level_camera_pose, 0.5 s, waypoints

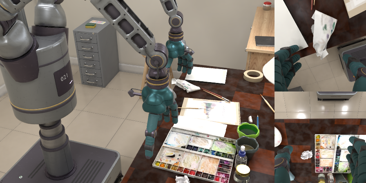R 42 853 1056, 0 100 0, 37 0 93, 202, tips 0 -119 232, 37 117 234, 0 117 235, -37 117 234. L 181 961 1741, 0 100 0, -67 0 -74, 160, tips 0 100 232, 37 -90 234, 0 -89 234, -37 -88 235. Camera 1017, -3 52 85, 100 5 0
R511713514500600500537500593202t500500500i500500500m500500500r500500500 L545740685500600500433500426160t500500500i500500500m500500500r500500500

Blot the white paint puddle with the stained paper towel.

Rt500501500i500499500m500499500r500499499 L547735683500600500410500456122t500482500i500523500m500524500r500523500
